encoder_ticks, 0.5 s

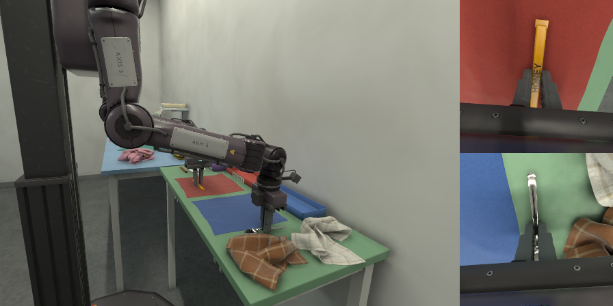R joints 0 3 9 79 -17 -79 8, 439 -280 15, 0 0 -100, 0 -100 0, 5. L joints -6 10 -14 88 -37 -77 -39, 376 155 15, 0 0 -100, -100 0 0, 12. Torso joints 870. Base. Camera 64 -795 365, 43 88 -21, 90 -43 3
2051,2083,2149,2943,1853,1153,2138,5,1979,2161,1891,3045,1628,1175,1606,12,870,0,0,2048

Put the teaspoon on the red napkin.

2050,2083,2150,2944,1852,1152,2138,5,1972,2151,1907,3064,1614,1157,1605,24,870,0,0,2048
